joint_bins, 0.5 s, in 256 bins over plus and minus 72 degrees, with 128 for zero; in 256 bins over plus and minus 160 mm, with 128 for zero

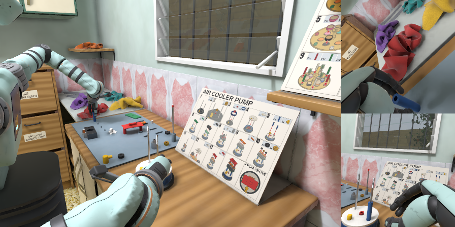R joints -19 64 26 116 141 -54 -3, 379 -344 164, 13 74 -66, 90 19 39, 12, tips 13 27 104, 18 52 106, 4 52 105. L joints 102 92 -127 106 97 -91 167, 394 533 54, 0 0 -100, 18 -98 0, 28, tips 13 -19 104, 18 -59 105, 4 -60 105. Torso joints 248. Base. Camera 203 -765 464, 45 83 -32, 88 -48 -1

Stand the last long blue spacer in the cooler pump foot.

128 128 128 128 128 128 128 38 128 128 128 128 128 128 128 128 128 122 128 134 127 127 127 129 73 128 126 128 128 130 128 128 131 128 128 128 128 128
